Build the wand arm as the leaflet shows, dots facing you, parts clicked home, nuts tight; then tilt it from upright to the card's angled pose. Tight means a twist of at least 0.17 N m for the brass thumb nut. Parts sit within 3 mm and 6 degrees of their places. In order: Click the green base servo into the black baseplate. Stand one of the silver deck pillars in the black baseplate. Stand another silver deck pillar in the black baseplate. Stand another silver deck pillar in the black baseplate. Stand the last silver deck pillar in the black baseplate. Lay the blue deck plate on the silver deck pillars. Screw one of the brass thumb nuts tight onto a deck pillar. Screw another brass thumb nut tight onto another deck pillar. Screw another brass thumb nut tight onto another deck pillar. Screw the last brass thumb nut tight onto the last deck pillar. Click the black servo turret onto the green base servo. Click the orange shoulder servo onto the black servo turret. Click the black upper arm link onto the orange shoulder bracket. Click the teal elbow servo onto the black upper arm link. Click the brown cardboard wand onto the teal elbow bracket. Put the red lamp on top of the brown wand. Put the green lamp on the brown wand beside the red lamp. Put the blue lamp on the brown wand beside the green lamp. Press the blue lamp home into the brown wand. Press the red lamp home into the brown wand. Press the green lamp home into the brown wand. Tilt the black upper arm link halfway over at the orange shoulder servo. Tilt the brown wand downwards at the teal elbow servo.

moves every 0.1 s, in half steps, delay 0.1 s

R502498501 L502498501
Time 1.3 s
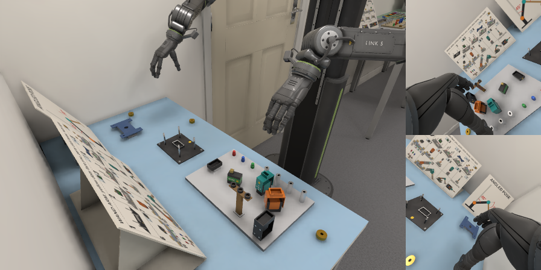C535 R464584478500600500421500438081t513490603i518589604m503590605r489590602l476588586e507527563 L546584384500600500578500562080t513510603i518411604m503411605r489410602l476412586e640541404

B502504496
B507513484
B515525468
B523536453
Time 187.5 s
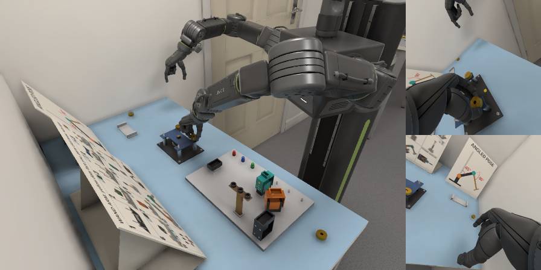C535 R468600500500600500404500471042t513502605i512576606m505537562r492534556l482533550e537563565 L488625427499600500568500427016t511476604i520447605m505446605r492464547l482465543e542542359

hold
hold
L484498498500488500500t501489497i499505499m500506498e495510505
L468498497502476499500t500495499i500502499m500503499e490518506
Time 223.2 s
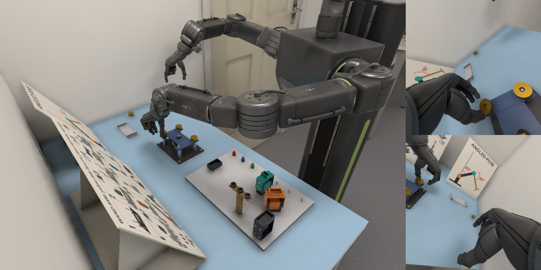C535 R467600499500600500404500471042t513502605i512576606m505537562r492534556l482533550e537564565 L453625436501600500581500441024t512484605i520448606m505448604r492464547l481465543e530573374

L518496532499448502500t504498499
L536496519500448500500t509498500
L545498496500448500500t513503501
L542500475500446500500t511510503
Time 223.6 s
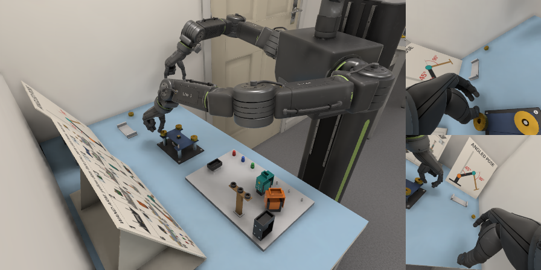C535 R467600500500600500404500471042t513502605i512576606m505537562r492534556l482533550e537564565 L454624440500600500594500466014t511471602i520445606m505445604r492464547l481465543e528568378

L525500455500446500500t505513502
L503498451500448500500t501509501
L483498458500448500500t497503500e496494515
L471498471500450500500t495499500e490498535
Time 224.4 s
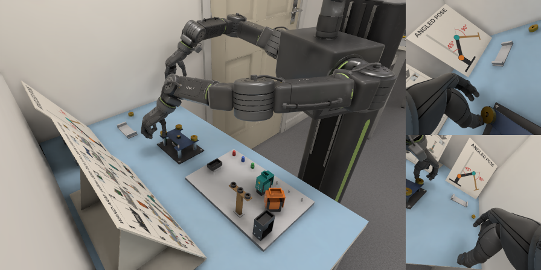C535 R468600499500600500404500471042t513502605i512576606m505537562r492534556l482533550e537564565 L452624432501600501597499523029t506487604i520445606m505444604r492464547l481465543e528566381

L528500535499466502500t511491500
L542500526500480500500t514499501
L546500507500492500500t510507502
L542500485t505513503
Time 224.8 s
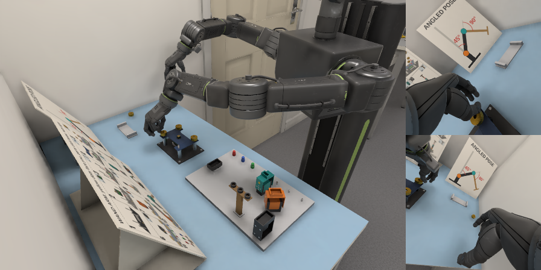C535 R467600500500600500404500471042t513502605i512576606m505537562r492534556l482533550e537564565 L455625436500600500592500540011t517468601i520445606m505444604r492464547l481465543e527569388

L526500468t500514503e506486464
L506498458t496512502e506478471
L484498462t495508501
L468500472t494502500
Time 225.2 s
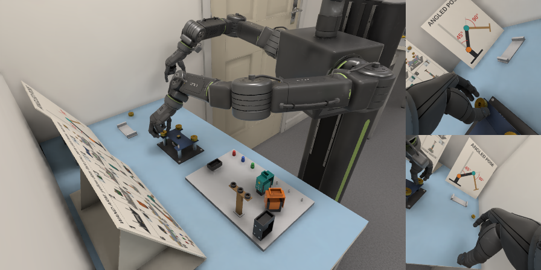C535 R468600500500600500404500471042t513502605i512576606m505537562r492534556l482533550e537564565 L458625432500600500591500541030t522487605i520445606m505444604r492464547l481465543e527567383

L460500493t493496500e495524526
Re498502499 L461500514t493489500e494534544
L477500531t497483500e493528548
L497500539t505478500e496516536
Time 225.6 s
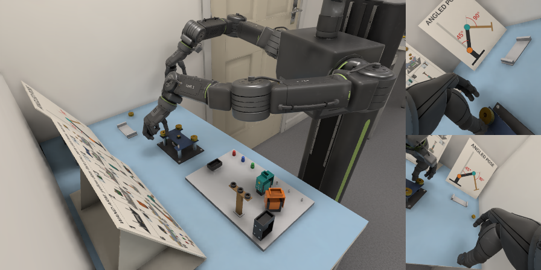C535 R468600500500600500404500471042t513502605i512576606m505537562r492534556l482533550e537564565 L453625431501600500591499541042t504499604i520445606m505444604r492464547l481465543e527569385

L519500536t514476500
L532500528t520475500
L535498510t523476499
L532498490t523476497e502486471
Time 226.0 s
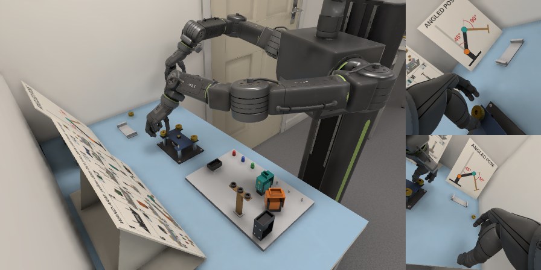C535 R468600499500600500404500471042t513502605i512576606m505537562r492534556l482533550e537564565 L456625436500600500592500540031t503489604i520445606m505444604r492464547l481465543e527571388

L517498469t515479495e504476470
L503498459t508485495e506470472
L482498460t502488496e503480488
L467498468t497488497e498500506
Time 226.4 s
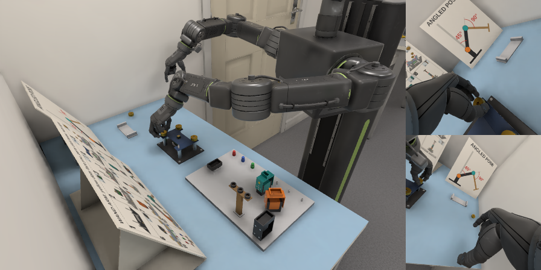C535 R468600500500600500404500471042t513502605i512576606m505537562r492534556l482533550e537564565 L459625433500600500592500540022t528479603i520445606m505444604r492464547l481465543e527568384

L456498486t493486497e495522526
Re499504502 L455498504t488481497e495534542
L475500522t486484497
L502498536t488498501i500498500r500500501l500500501
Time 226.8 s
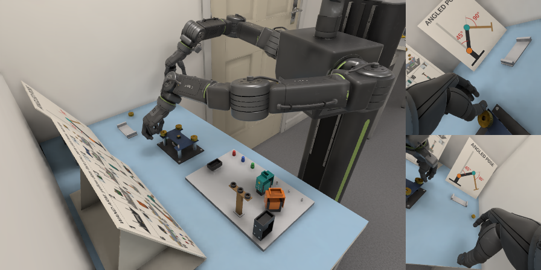C535 R467600500500600500404500471042t513502605i512576606m505537562r492534556l482533550e537564565 L452625431501600500591499541013t523470601i520445606m505444604r492464547l481465543e527569386

L528498535t493508503m500499500r500502505l501502504
L539498523t495510504m500499501r500501503l500501503
L541500501t497508502i500499499r500502505l501502504
L538500482t496511502r500501504l500501503e504486464
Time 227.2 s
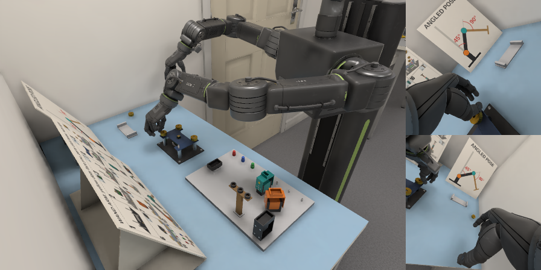C535 R467600500500600500404500471042t513502605i512576606m505537562r492534556l482533550e537564565 L455625437500600500591500541013t517469602i520443606m505443605r492465551l482466546e527571389

L524500465t494512502r500501503e505476466
L508500457t491510501e503472474
L500500463t490504500e502476484
Lt494499500
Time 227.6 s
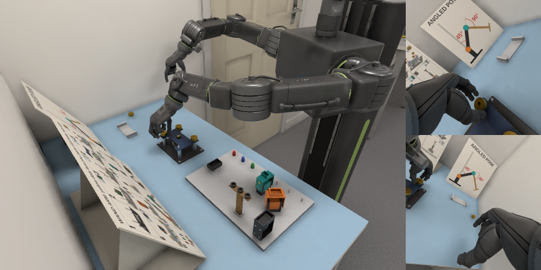C535 R468600500500600500404500471042t513502605i512576606m505537562r492534556l482533550e537564565 L459625432500600500591500541029t512485605i520442605m505443605r492466554l482467549e527568383

Lt499496500
Lt503495500r500500501l501500501
hold
L502498499
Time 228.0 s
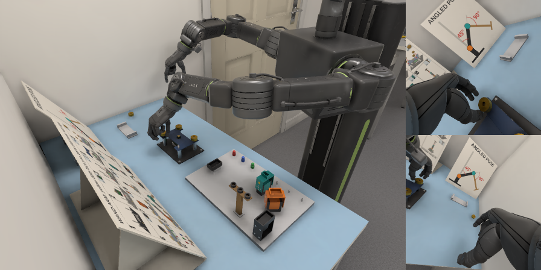C535 R467600500500600500404500471042t513502605i512576606m505537562r492534556l482533550e537564565 L458625431500600500591500541025t511481605i520442605m505443605r492466555l482467549e528566382

L495498496t502498500
L479498492
L468496497t502497499i500501500e494524523
L460498510t503496499e493532542
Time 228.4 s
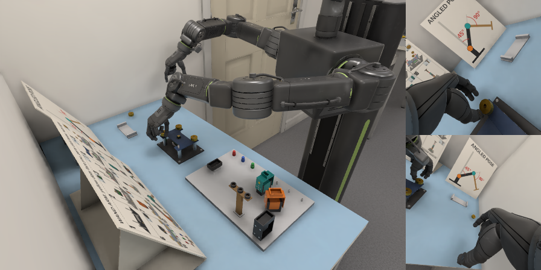C535 R468600500500600500404500471042t513502605i512576606m505537562r492534556l482533550e537564565 L456625430501600500591499541026t510482605i520442605m505443605r492466555l483467550e528566383

L470498527t505495499
L491500541t506496500
L515500542t506499500
L535500531t504502501
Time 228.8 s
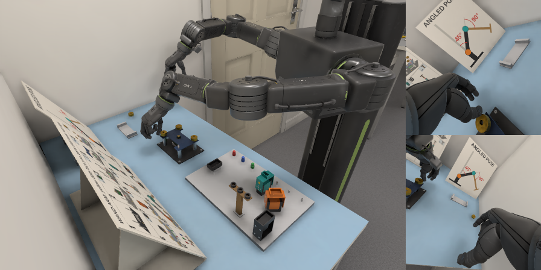C535 R467600500500600500404500471042t513502605i512576606m505537562r492534556l482533550e537564565 L452625434501600500591499541018t513473603i520443605m505443605r492466555l483467550e527570389

L543498510t502504501
L541498489t499505501
L530498473t497505501e504488462
Re499496498 L513500460t495505501e505478468
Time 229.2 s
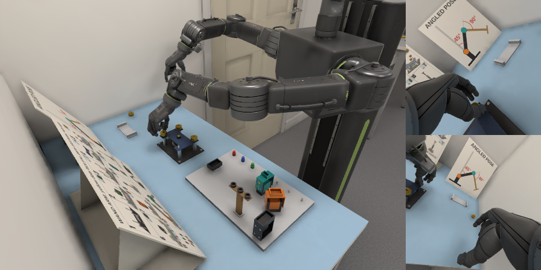C535 R468600500500600500404500471042t513502605i512576606m505537562r492534556l482533550e537564565 L458625436500600500591500541021t519477604i520443605m505443605r492466555l483467550e527569387

L495500459t492502500e503478482
L475500464t491499499e501492498
L462498481t493494499e495516517
L455498504t496491499e496528538
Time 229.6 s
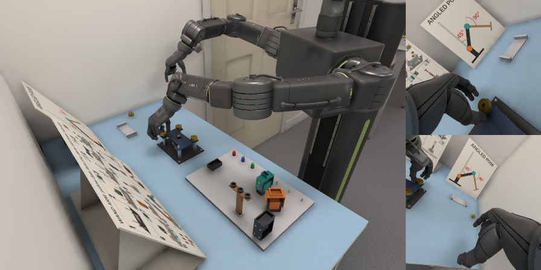C535 R468600500500600500404500471042t513502605i512576606m505537562r492534556l482533550e537564565 L457625430500600500591500541031t511487605i520443605m505443605r492466555l483467550e528567383

L470498525t501491499e493522548
L493498540t503494499
L516498540t505497500
L535500531t505502501
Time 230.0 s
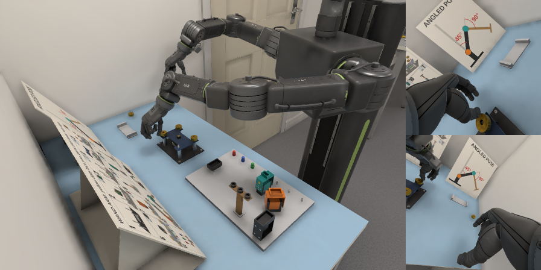C535 R467600500500600500404500471042t513502605i512576606m505537562r492534556l482533550e537564565 L452625434501600500591499541017t508473603i520443605m505443605r492466555l483467550e527570388

L542500514t505507502
L543500493t503512503
L534500476t499516504e504492462
L520502460t494517504e505482466
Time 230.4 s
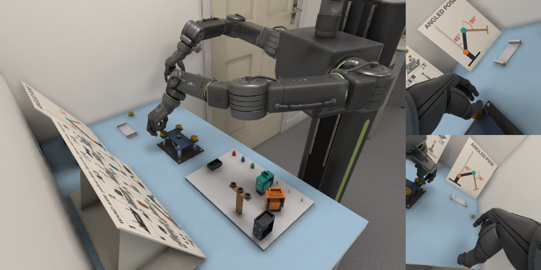C535 R467600500500600500404500471042t513502605i512576606m505537562r492534556l482533550e537564565 L457625436500600500591500540014t520470602i520443605m505443605r492466555l483467550e527569387

L498502456t491513502e504482478
L475500462t490505500e501494496
L463498483t493499499e496514515
L459498507t496495499e496524538
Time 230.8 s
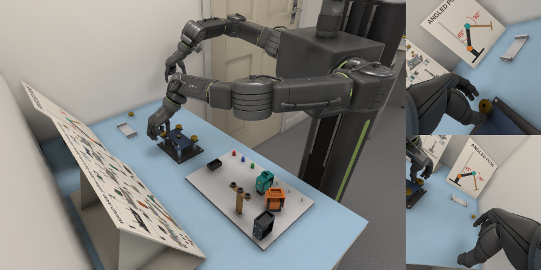C535 R468600499500600500404500471042t513502605i512576606m505537562r492534556l482533550e537564565 L456625430500600500591500541032t511488605i520443605m505443605r492466555l483467550e528567383

L472498527t500493499
L491498539t505491500
L515500542t510491500
L534500534t514496501
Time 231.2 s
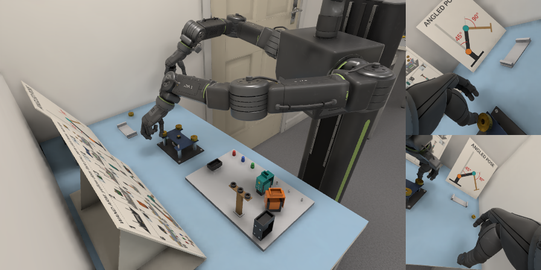C535 R467600499500600500404500471042t513502605i512576606m505537562r492534556l482533550e537564565 L452625433501600500591499541021t500477603i520443605m505443605r492466555l483467550e527570388

L545500519t514503502
L545500496t511511504
L536500477t505518505e504492462
Re497496497 L519500462t499519505e505482468
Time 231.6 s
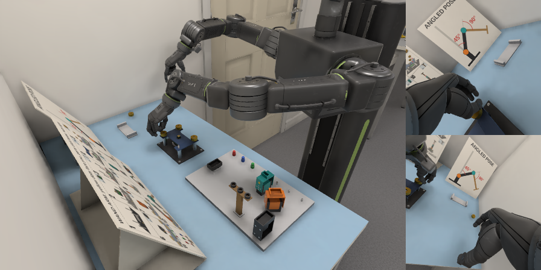C535 R467600500500600500404500471042t513502605i512576606m505537562r492534556l482533550e537564565 L457625436500600500592500540011t521467602i520443605m505443605r492466555l483467550e527569387

L497502458t493517503e503478482
L477500463t491510501e502494494
L464500482t490501500e496514515
L460500503t492493500e493526540
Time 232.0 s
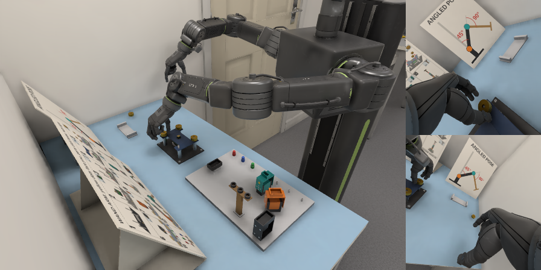C535 R468600500500600500404500471042t513502605i512576606m505537562r492534556l482533550e537564565 L457625431500600500591500541038t519494605i520443605m505443605r492466555l483467550e528567383

L469500522t494485499
L488500536t500479499
L510500538t508474499
L526500532t516473500
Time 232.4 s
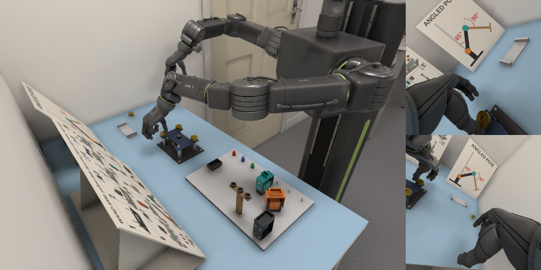C535 R468600499500600500404500471042t513502605i512576606m505537562r492534556l482533550e537564565 L453625433501600500591499540040t496496602i520443605m505443605r492466555l483467550e527570388

L534498518t522473499
L535498500t524474498
L524498480t522474496e503490466
Re499496498 L511500461t514478494e505480468
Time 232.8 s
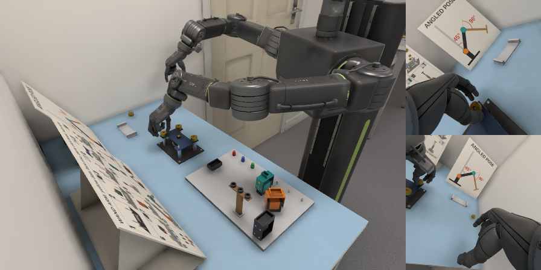C535 R468600500500600500404500471042t513502605i512576606m505537562r492534556l482533550e537564565 L458625436500600500592500540024t513480604i520443605m505443605r492466555l483467550e527569387

L501498459e505474476
L496498468t502485495e504480487
Lt496484496e502492494
Lt492483496
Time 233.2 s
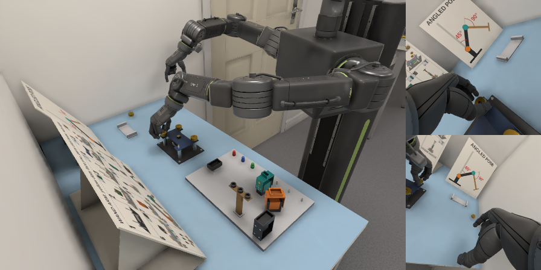C535 R468600500500600500404500471042t513502605i512576606m505537562r492534556l482533550e537563565 L459625433500600501592500540023t531479603i520443605m505443605r492466555l483467550e527566383

Lt489483496
Lt487482496
L494498484t485482496
L483498481t483481496
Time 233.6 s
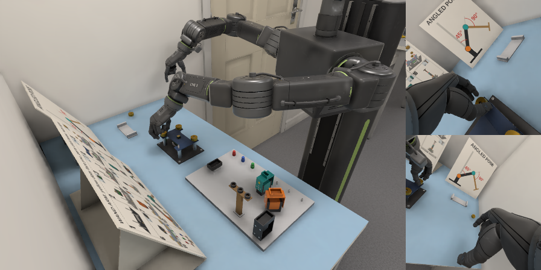C535 R468600500500600500404500471042t513502605i512576606m505537562r492534556l482533550e537563565 L459625433500600501592499540024t531480604i520443605m505443605r492466555l483467550e528566383

L469498477t482481496e497516512
L458498486t481478495e495526526
L456500500t481473494
L472502513t481467492
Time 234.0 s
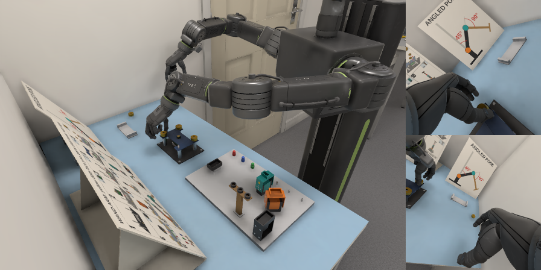C535 R468600500500600500404500471042t513502605i512576606m505537562r492534556l482533550e537563565 L455625433501600501592499540034t526490605i520443605m505443605r492466555l483467550e527568385

L497502524t482471491
L527498530t493499499
L541496524t502515505
L543496504t505518506
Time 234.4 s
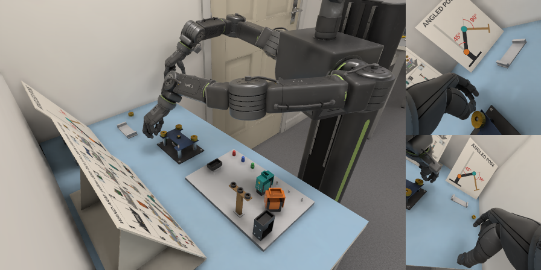C535 R467600499500600500404500471042t513502605i512576606m505537562r492534556l482533550e537564565 L454625436500600500591500541006t507462599i520443605m505443605r492466555l483467550e527570389

L538500484t505518506
L527500470t502524507e506488462
L514500464t499531508e506478473
L495500467t495536508
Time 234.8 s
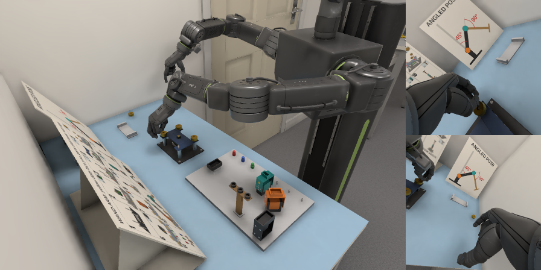C535 R467600500500600500404500471042t513502605i512576606m505537562r492534556l482533550e537564565 L457625433500600500591500541001t520457597i520443605m505443605r492466555l483467550e527569384

L479502478t491540507
L468502495t489541505e495524526
L468504518t490538502e493532546
L485506537t496528499
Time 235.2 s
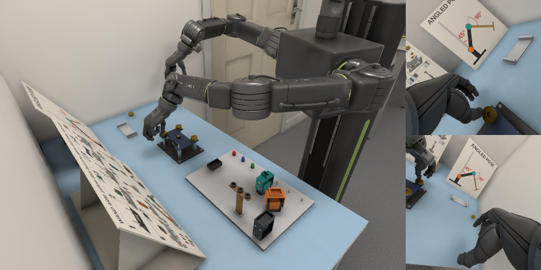C535 R468600499500600500404500471042t513502605i512576606m505537562r492534556l482533550e537564565 L453625430500600500591500541026t509482604i520443605m505443605r492466555l483467550e527567384

L506504545t503518499
L528502541t511510501
L537500529t518499503
L539500503t510484503
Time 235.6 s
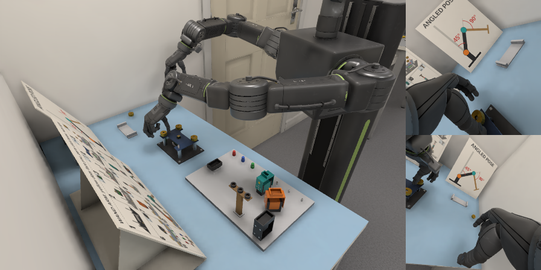C535 R468600500500600500404500471042t513502605i512576606m505537562r492534556l482533550e538564565 L454625436500600500592500540048t507504604i520443605m505443605r492466555l483467550e527570389

L535498481t504478501
Re496500499 L522498465t501481500e505482466
L505498460t499488499e506474472
L485498465
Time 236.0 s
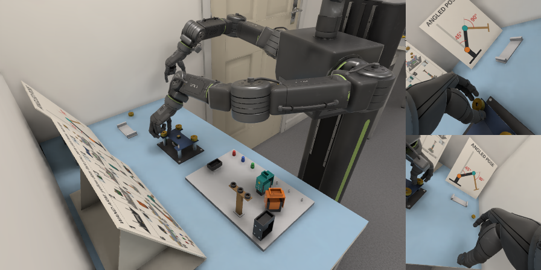C535 R468600500500600500404500471042t513502605i512576606m505537562r492534556l482533550e537564565 L459625434500600500591500541027t513484605i520443605m505443605r492466555l483467550e527569384

L468498474t499494499
L458498494t501493499e494522529
L458500515t502490499e495528546
L478500533t505491499
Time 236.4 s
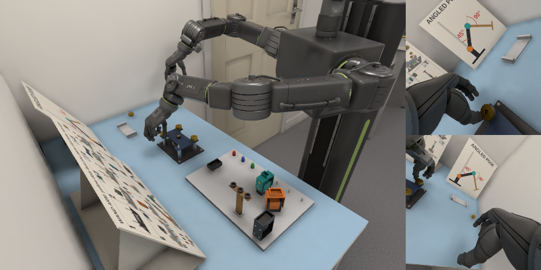C535 R468600500500600500404500471042t513502605i512576606m505537562r492534556l482533550e537564565 L454625430500600500591499541026t508482605i520443605m505443605r492466555l483467550e527567384

L503498542t507494499
L527500537t505499500
L539498523t504503500
L542500499t501506501
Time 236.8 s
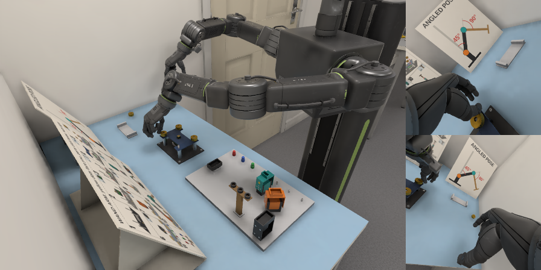C535 R467600500500600500404500471042t513502605i512576606m505537562r492534556l482533550e537563565 L454625436500600500591500541013t515469602i520443605m505443605r492466555l483467550e527570390

L538500484t499510502
L528500481t495511503
L517500484t492510502
Lt491505501
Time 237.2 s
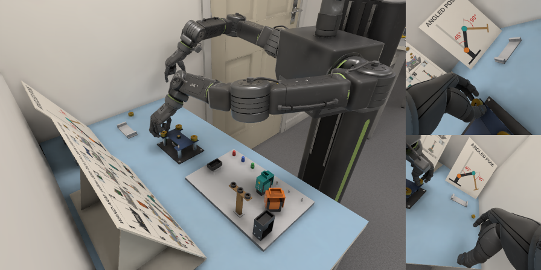C535 R468600500500600500404500471042t513502605i512576606m505537562r492534556l482533550e537563565 L459625435500600500591500541024t518480605i520443605m505443605r492466555l483467550e527569385

Lt494502500
Lt497499500
Lt501497500
Lt502496500
hold
